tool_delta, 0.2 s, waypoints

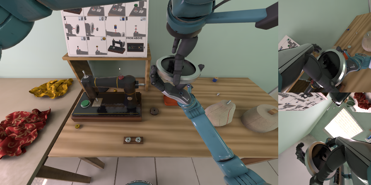R 109 158 255, -6 -100 0, -100 6 0, 96, tips 15 -22 117, 21 113 120, 4 111 123. L 108 156 258, 1 100 5, -26 5 -96, 96, tips 15 34 109, 21 -125 111, 4 -125 112. Base. Head 0 46. Camera 538, 0 72 70, 100 0 0

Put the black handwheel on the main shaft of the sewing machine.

R500500502t498513504i499476506m501484503 L500500500t500498502i500500499m500500500 B500500500
